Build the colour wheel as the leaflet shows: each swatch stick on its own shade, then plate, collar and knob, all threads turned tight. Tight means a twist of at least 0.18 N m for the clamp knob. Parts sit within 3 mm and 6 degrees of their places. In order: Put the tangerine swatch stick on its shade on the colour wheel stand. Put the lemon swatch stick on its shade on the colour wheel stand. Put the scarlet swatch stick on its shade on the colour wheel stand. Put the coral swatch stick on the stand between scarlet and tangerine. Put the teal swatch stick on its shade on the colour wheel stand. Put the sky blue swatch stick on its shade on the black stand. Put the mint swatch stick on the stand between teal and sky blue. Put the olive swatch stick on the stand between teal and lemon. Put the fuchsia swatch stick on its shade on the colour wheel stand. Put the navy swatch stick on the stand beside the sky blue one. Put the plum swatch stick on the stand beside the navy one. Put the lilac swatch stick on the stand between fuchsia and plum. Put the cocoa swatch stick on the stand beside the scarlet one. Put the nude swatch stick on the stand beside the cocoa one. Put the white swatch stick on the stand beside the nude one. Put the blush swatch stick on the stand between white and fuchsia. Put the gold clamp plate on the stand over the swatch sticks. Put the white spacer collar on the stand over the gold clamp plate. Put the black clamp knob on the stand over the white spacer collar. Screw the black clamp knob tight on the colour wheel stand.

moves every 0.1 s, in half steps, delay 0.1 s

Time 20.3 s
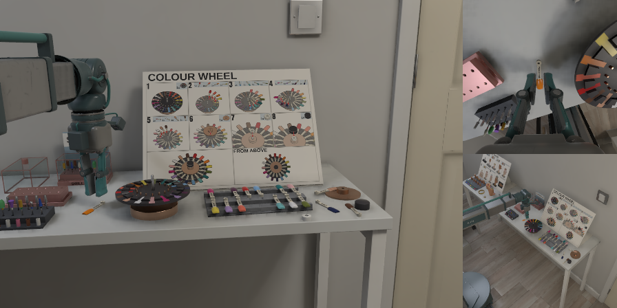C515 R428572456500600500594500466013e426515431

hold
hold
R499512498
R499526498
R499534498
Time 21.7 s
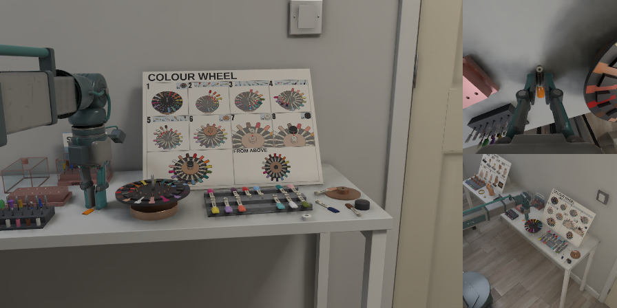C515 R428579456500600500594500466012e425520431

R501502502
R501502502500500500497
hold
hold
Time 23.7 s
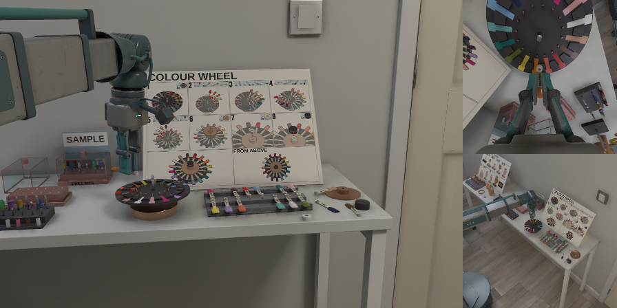C515 R447561458491599505446500416006e446506430

hold
R503510500
hold
R500502500
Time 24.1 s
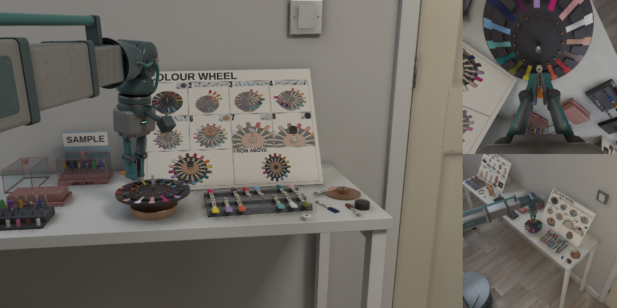C515 R449563458492599506440500420006e447508430

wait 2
R498506501
R497510500
R497514500
R500514500
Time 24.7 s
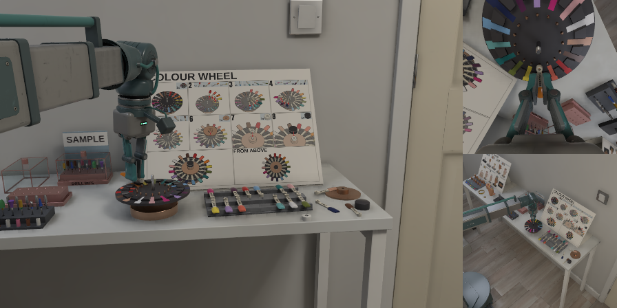C515 R449564458492599506440500420006e447509430

R500512500
R500508500500502500507
hold
hold
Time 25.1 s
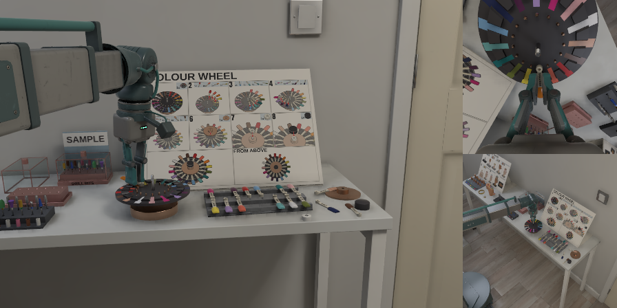C515 R449566458492599506440500420006e447510430

hold
hold
hold
hold
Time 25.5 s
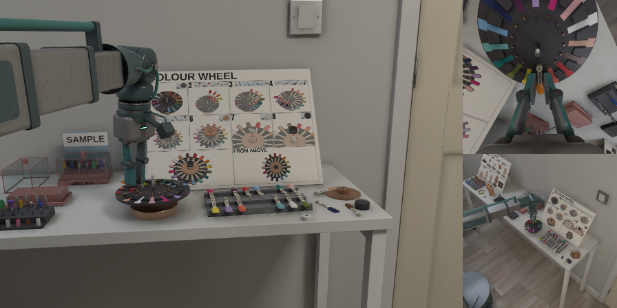C515 R449566458492599506440500420013e447510430

hold
R500490500
R502476499
R513452497500510500500
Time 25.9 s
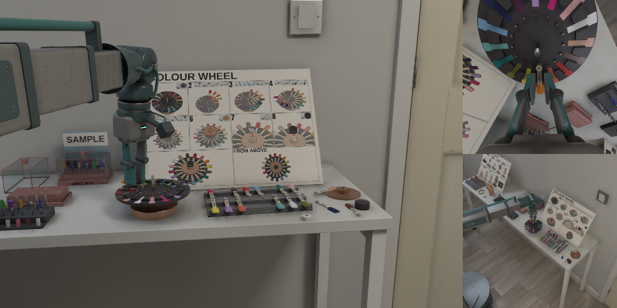C515 R448565458492599506440500420013e447509430

R533438493499520498500
R571444486496540495500
R603464478493554495500
R621490474493566495500
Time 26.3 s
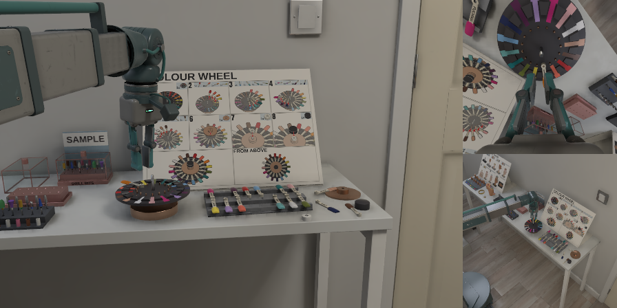C515 R455557456494600506429500429013e450503429

R625510473493570495500
R625530470491570495500
R625544470491570495500
R609556475492560496500
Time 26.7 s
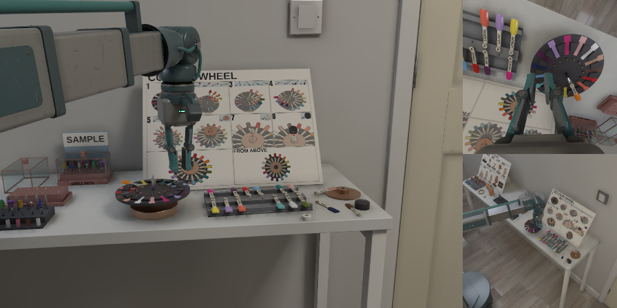C515 R476559452498600503408500461013e465503427

R587562480495546497500
R554556487496528498500
R528546493
R509528498
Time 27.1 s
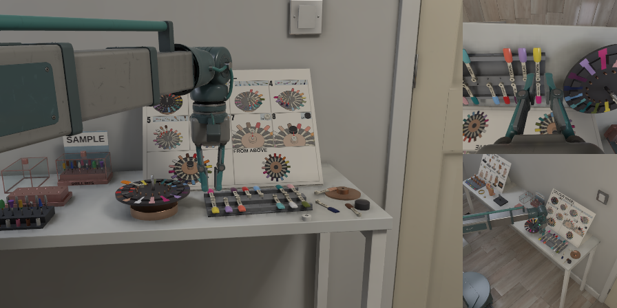C515 R489569448500600500401500486013e478512426

R503514500
hold
hold
hold
R498510501
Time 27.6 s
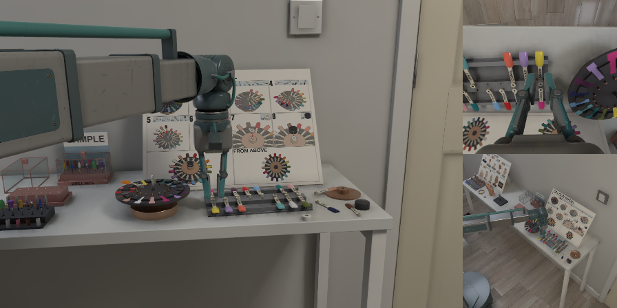C515 R490571448500600500401500487013e479514426

R498520501
R498526501
R500526500
R500518500
